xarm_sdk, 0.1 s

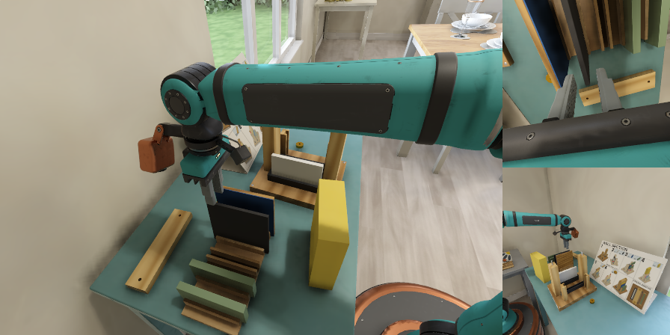R 646 5 187, -1 7 -100, -9 99 7, 28. Camera 396 282 581, 36 -65 -67, -90 -42 -7
arm.set_servo_cartesian([645.9, 4.8, 187.2, 175.8, -0.1, -175.0])
arm.set_gripper_position(215)

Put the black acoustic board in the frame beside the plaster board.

arm.set_servo_cartesian([644.1, 4.1, 167.4, 175.8, -0.1, -175.0])
